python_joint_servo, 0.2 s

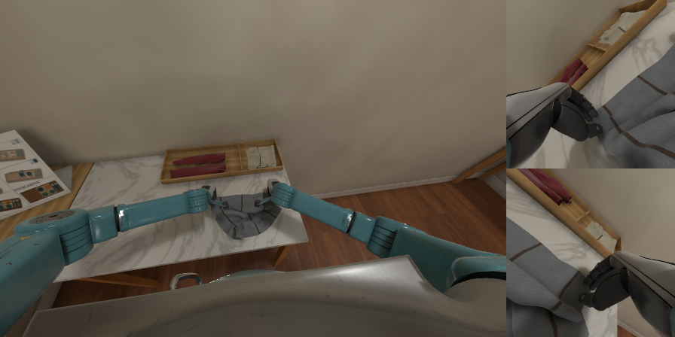R joints 25 24 -60 87 -1 -63 67, 442 -134 865, -2 1 -100, 100 -10 -2, 17, tips 15 31 124, 21 62 126, 4 63 125. L joints 49 27 -93 84 13 -57 86, 454 119 866, -3 0 -100, -100 0 3, 16, tips 15 -31 125, 21 -62 126, 4 -63 126. Torso joints 484. Base. Camera 97 -9 1533, 60 -8 -79, -13 -99 0
right.servo_j([0.441, 0.421, -1.041, 1.527, -0.010, -1.106, 1.177])
right.gripper.move(0.017)
right.move_thumb(0.015, 0.031, 0.124)
right.move_index(0.021, 0.062, 0.126)
right.move_middle(0.004, 0.063, 0.125)
left.servo_j([0.858, 0.473, -1.629, 1.472, 0.221, -1.000, 1.503])
left.gripper.move(0.016)
left.move_thumb(0.015, -0.031, 0.125)
left.move_index(0.021, -0.062, 0.126)
left.move_middle(0.004, -0.063, 0.126)
torso.move(0.484)
base.move(0.000, 0.000, 0.000)

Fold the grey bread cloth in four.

right.servo_j([0.448, 0.418, -1.039, 1.521, 0.012, -1.112, 1.165])
right.gripper.move(0.024)
right.move_thumb(0.015, 0.026, 0.124)
right.move_index(0.021, 0.067, 0.126)
right.move_middle(0.004, 0.068, 0.125)
left.servo_j([0.864, 0.473, -1.629, 1.477, 0.248, -1.009, 1.489])
left.gripper.move(0.024)
left.move_thumb(0.015, -0.025, 0.125)
left.move_index(0.021, -0.068, 0.126)
left.move_middle(0.004, -0.069, 0.126)
